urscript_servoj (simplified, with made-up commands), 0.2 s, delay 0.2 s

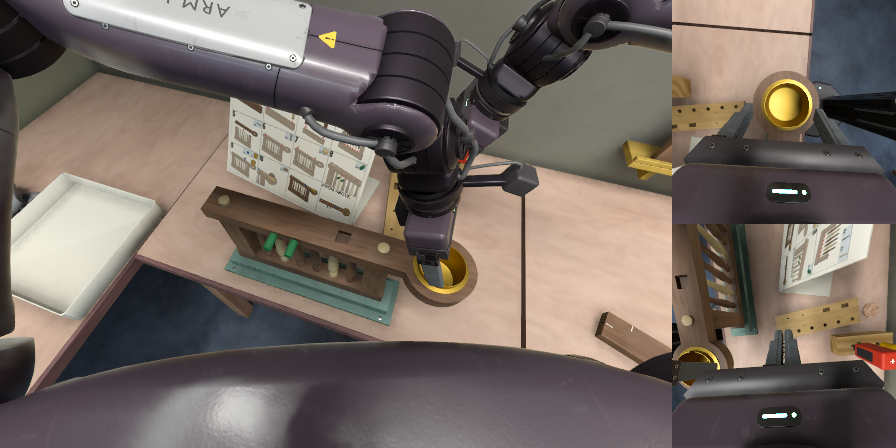R joints 128 58 -118 113 -66 24 80, 478 -196 317, 12 32 -94, 93 -37 0, 2. L joints 116 3 -99 108 -50 23 93, 301 -171 300, -15 -35 -92, -92 38 0, 88. Torso joints 809. Base. Camera 124 -7 684, 51 -2 -86, -4 -100 0
right: servoj([2.2281, 1.0102, -2.0605, 1.9683, -1.1556, 0.4242, 1.3947])
right: rq_move(250)
left: servoj([2.0325, 0.0485, -1.7259, 1.8833, -0.8714, 0.4057, 1.6284])
left: rq_move(51)
set_torso([0.809])
set_base([0.000, 0.000, 0.0000])

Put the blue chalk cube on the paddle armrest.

right: servoj([2.2287, 1.0127, -2.0613, 1.9684, -1.1562, 0.4244, 1.3926])
right: rq_move(241)
left: servoj([2.0732, 0.2727, -1.7870, 1.9034, -0.8844, 0.4889, 1.5367])
set_base([0.000, 0.000, 0.0003])
